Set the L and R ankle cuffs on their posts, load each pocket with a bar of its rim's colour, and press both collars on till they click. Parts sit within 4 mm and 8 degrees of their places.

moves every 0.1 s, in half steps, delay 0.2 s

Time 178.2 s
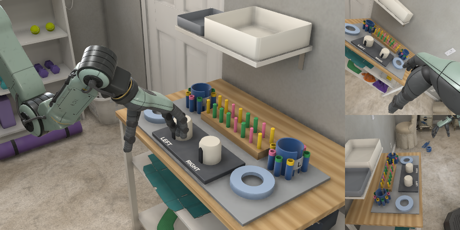C530 R483634454500600500584500554115t519487648i527625649m505626650r484626645e407629477

hold
B500500496
B500500487
B500500474
B500500463
R498500496 B500500453
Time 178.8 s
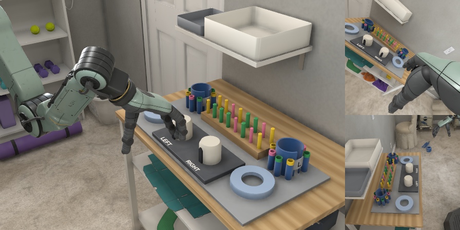C530 R481634450500600500585500552115t519487648i527625649m505626650r484626645e407629476

B500500446
B500500443
B500500442
B500500444
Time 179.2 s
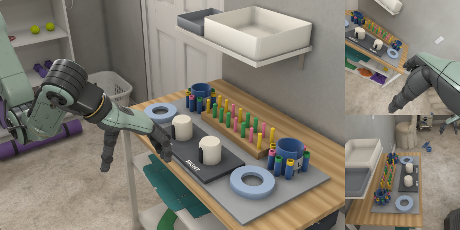C530 R471634430500600500592500539115t519487648i527625649m505626650r484626645e402628467

B500500449
B500500457
B500500467
B500500478
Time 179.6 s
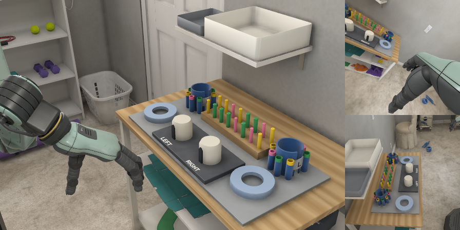C530 R457634409500600500597500523115t519487648i527625649m505626650r484626645e395628458

hold
R502500504 B506500499
B517500501
B530500501
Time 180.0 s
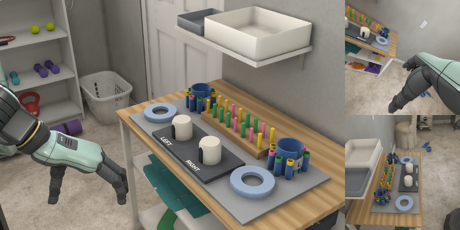C530 R451634403501600500598499517115t519487648i527625649m505626650r484626645e391628454

B541500501
B548500500
B552500500
B553500500
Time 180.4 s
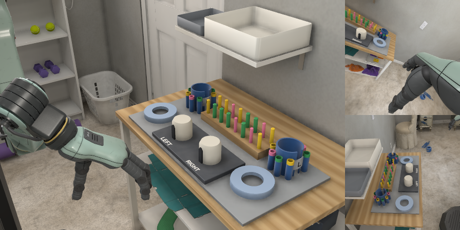C530 R466634406501600500598499518115t519487648i527625649m505626650r484626645e403629457

B550500500
B543500500
B534500500
B522500500
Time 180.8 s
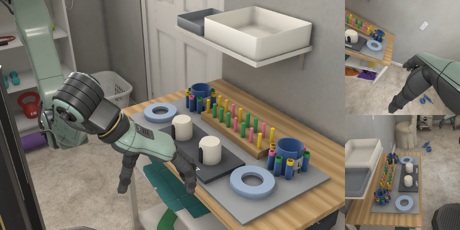C530 R489634411500600500598500518115t519487648i527625649m505626650r484626645e426629461

B509500500
hold
hold
hold
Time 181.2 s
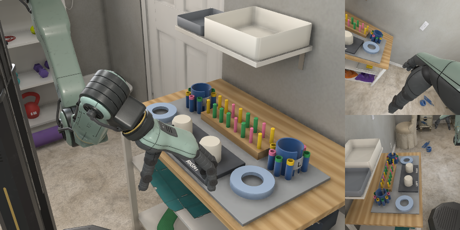C530 R497634412500600500598500518115t519487648i527625649m505626650r484626645e436629462

hold
hold
Rr500499500
Ri501500500m501500500r500479501
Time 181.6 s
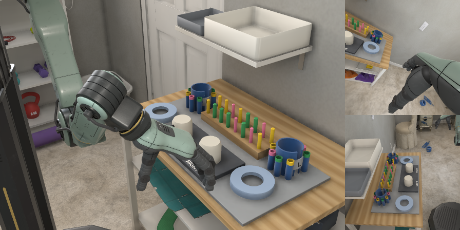C530 R496634412500600500598500518115t519487648i527625649m505626650r484626645e436629462

Ri503500500m502500500r500444487
Rm503500500r502427452
Rr503449440
Rr503480454
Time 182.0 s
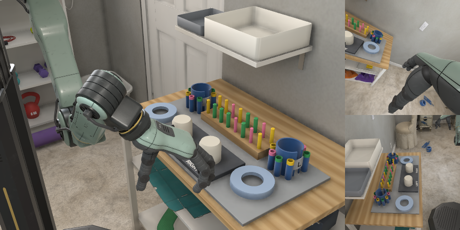C530 R496634412500600500598500518115t519487648i529625649m507626650r483584640e436629462

Rr501497481
Rr500499492
R501500501t500501500i500496501m500499500r500500495
R513506515500498500500t500505501i500494501m500495500
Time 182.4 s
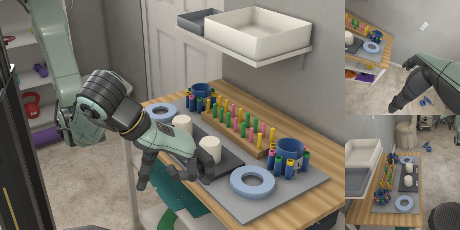C530 R496634412500600500598500518115t519487647i530625649m508626650r487548584e436629462

R530514533500496500500t500505501
R549524556500492500500t500504501m500495500
R567530575500488500500t500508501i500498500m500498500r500500499
R576536586500488500500t500501500i501500500r500501500
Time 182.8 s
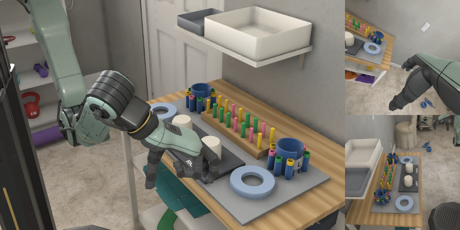C530 R501636417500600500598500520109t520492648i530619650m508621650r487548580e437630465

R579536588500488500500
R579536588500488500500
R581536587500488497500
R578538587500488497500r500499500
